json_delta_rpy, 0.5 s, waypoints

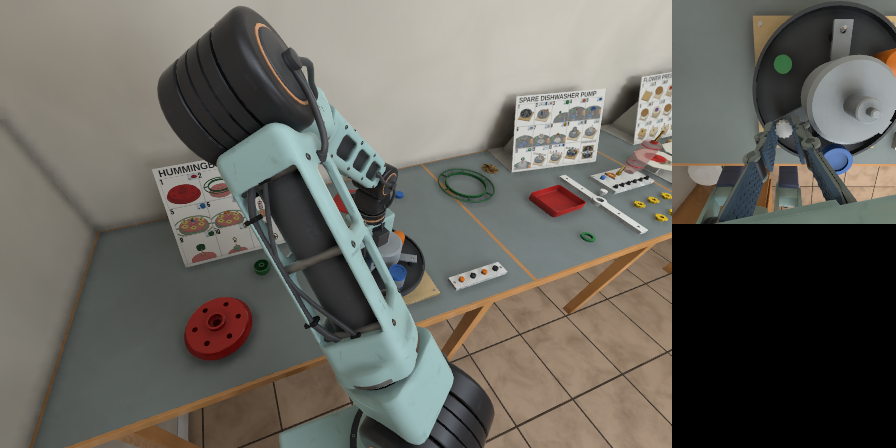R 406 -99 119, 1 0 -100, 28 -96 0, 23. Base. Camera -3 110 727, 67 -22 -71, -31 -95 0

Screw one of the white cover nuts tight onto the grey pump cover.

{"arm": {"position": {"x": -0.3, "y": -1.0, "z": -2.0}, "rotation": {"roll": -0.2, "pitch": 0.5, "yaw": -28.9}, "grip": 0.24}, "base": {"forward": -0.1, "left": -0.1, "turn_left": 0.0}}
